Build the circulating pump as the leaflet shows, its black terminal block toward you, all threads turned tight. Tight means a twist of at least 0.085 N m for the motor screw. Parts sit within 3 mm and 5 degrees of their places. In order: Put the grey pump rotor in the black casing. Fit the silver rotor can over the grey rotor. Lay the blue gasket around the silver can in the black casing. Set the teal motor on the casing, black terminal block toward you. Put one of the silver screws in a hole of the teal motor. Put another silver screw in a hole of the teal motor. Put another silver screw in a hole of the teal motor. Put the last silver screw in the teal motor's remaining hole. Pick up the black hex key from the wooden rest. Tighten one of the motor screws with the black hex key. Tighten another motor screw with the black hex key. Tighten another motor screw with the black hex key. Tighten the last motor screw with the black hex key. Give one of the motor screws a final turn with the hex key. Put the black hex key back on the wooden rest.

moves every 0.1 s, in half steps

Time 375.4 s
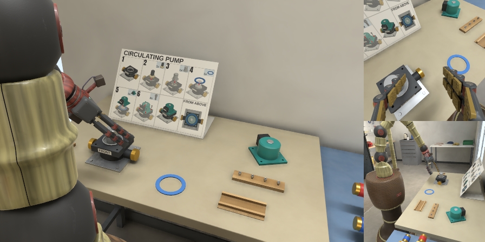C529 R457618438554576535554501416085e443477358

R578522463486558532500
R578524465488558534500
R580526465493558535500
R578528467497560535500
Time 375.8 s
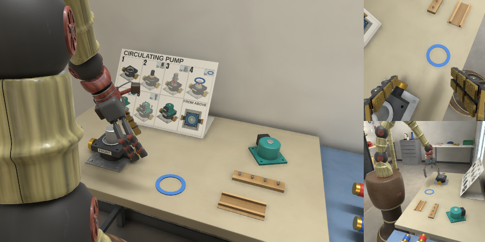C529 R475624430541591505511501401115e454477362

R578532467499560536500
R577538469503560536500
R573540472509560535500
R563542475510554531500
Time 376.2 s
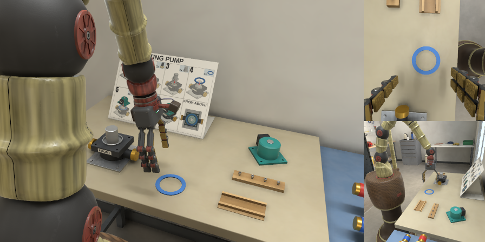C529 R488630425520598495474500403115e469478365

R552540479512546527500
R535530487511534519500
R521520489508522511500
R507508495505512503500
